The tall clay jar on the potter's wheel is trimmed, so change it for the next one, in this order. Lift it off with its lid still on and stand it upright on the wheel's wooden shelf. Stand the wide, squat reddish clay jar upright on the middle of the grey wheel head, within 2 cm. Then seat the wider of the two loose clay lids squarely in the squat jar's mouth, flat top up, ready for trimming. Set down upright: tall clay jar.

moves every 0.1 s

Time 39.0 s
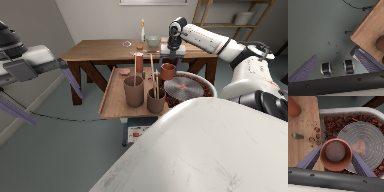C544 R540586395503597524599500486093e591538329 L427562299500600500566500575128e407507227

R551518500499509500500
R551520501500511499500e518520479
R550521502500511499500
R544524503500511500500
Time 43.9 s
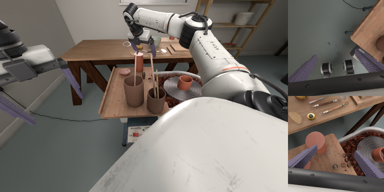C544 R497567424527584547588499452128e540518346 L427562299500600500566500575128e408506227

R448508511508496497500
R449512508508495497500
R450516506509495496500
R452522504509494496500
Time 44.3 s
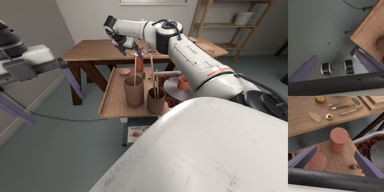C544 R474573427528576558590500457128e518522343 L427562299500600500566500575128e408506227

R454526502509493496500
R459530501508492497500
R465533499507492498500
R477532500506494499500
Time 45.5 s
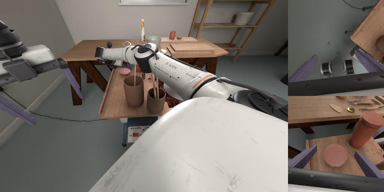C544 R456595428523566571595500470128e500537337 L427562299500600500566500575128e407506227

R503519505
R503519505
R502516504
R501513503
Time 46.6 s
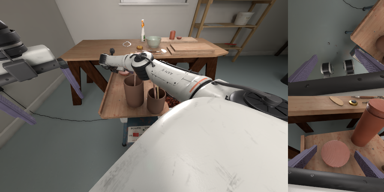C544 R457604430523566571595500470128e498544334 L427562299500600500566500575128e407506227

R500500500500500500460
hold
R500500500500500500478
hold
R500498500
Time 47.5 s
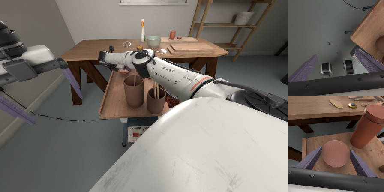C544 R457599430523566571595500470093e499541335 L427562299500600500566500575128e408506227

R500479500
R500485499
R500492500
hold
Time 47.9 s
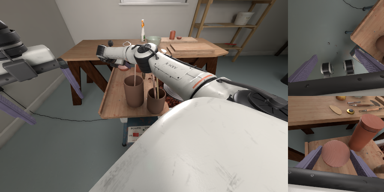C544 R457593430523567571595500470093e500537336 L427562299500600500566500575128e407506227

hold
hold
R500486500
R501470500
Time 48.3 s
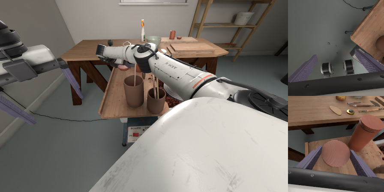C544 R457591430523566571595500470093e500536336 L427562299500600500566500575128e408506227

R503456499
R504451497
R510449495
R516450493
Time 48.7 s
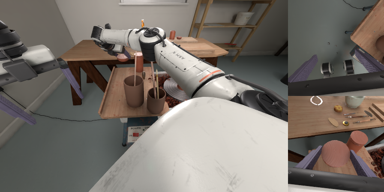C544 R459570429523566571595500470093e506524339 L427562299500600500566500575128e408507227

R525455489
R533462485
R541472483
R546481482
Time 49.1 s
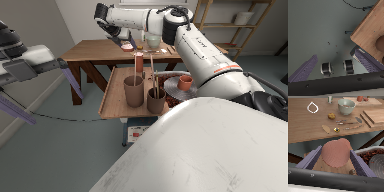C544 R473553423522566572596500470093e526513343 L427562299500600500566500575128e408507227

R549490481e555492503
R550496481
R551502481500502500500
R552507481
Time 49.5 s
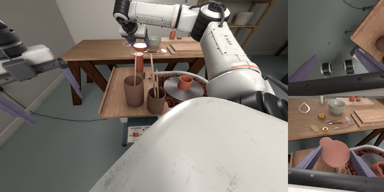C544 R495550415522566572595501470093e551513343 L427562299500600500566500575128e408506227

R551510482499503499500
R551512484499503499500
R550515485499503499500
R550517485500503500500
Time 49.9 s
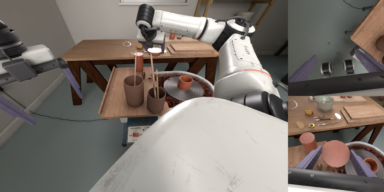C544 R517555407525566571594500467093e572522340 L427562299500600500566500575128e407506227

R550519486500503500500
R550521487499503499500
R549522488499504499500
R547523488500504500500
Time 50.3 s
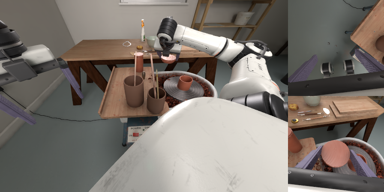C544 R539564401528566569593500463093e589537330 L427562299500600500566500575128e408506227

R547524490500504500500e529535470
R547526491500504499500
R545529493500505500500
R544529495500505500500e521516467
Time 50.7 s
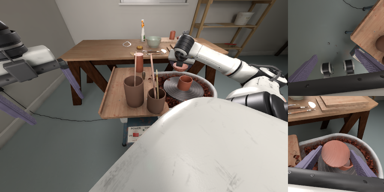C544 R560577397532566568590500457093e601551316 L427563299500600500566500575128e407507227

R538528497500505500500e516510472
R530527498500505499500e511509479
R519524499e506506487
R510519500500502500500e503503493
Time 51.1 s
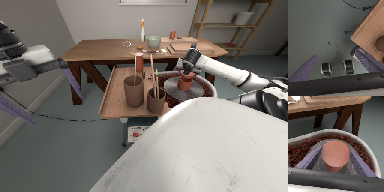C544 R573589397536566566588500452093e607555306 L427562299500600500566500575128e407506227

R504510501
hold
hold
hold
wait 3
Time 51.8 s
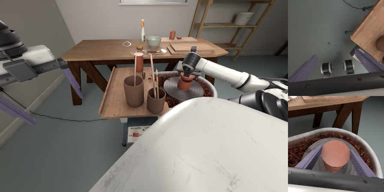C544 R574592397537566565587500451093e607555305 L427562299500600500566500575128e407507227

hold
R499502500
R499505500e502494500
R500508500e502493500
R500508500e502494500
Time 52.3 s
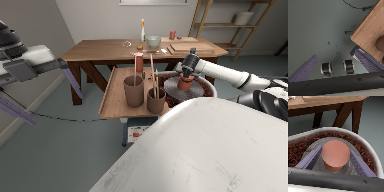C544 R574594397537566565587500451093e607554306 L427562299500600500566500575128e407507227

R500508500
R500506499
R500505500
R500505500
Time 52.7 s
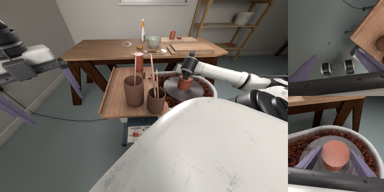C544 R574597397537566565587500451093e608552306 L427562299500600500566500575128e407506227

hold
hold
hold
R500500500500500500500
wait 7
R500500500500500500535
hold
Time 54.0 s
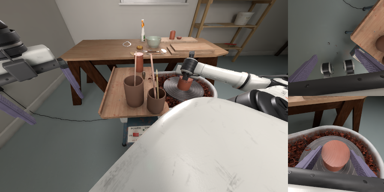C544 R574597397537566566587500451093e608552306 L427562299500600500566500575128e408506227

hold
hold
hold
hold
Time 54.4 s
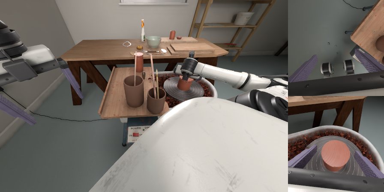C544 R574597397537566566587500451128e608552306 L427562299500600500566500575128e408506227

R500497500
R500487500499500500500
R500474499
R500460500e498502503
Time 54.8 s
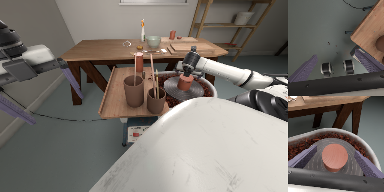C544 R574589397537566565587500451128e608551306 L427562299500600500566500575128e408506227

R500452500e496501507
R500451500e495496511
R500454500e494494513
R500462500
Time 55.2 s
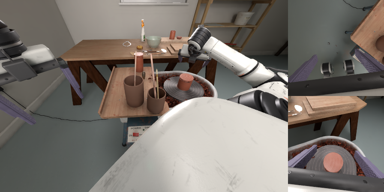C544 R574568397536566565587500451128e606551310 L427562299500600500566500575128e408506227

R500473500
R500486501
hold
hold
hold
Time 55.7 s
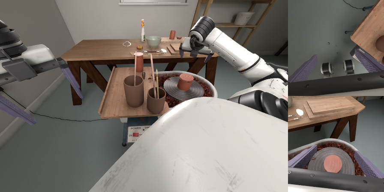C544 R574562397537566565587500451128e604549313 L427562299500600500566500575128e408506227

hold
hold
R501501500
hold
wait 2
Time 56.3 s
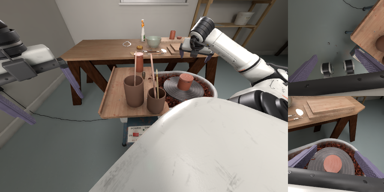C544 R574563397537566565587500451128e604549312 L427562299500600500566500575128e408506227

hold
hold
hold
hold
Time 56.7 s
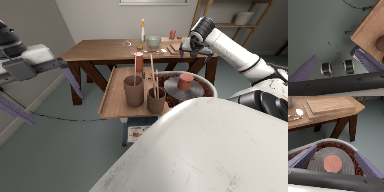C544 R574563397537566565587500451128e604549312 L427562299500600500566500575128e408506227

hold
hold
hold
hold
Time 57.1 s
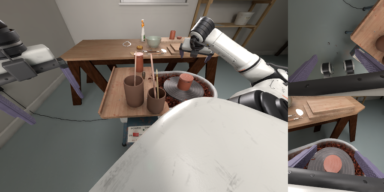C544 R574563397537566565587500451128e604549312 L427562299500600500566500575128e408506227

done
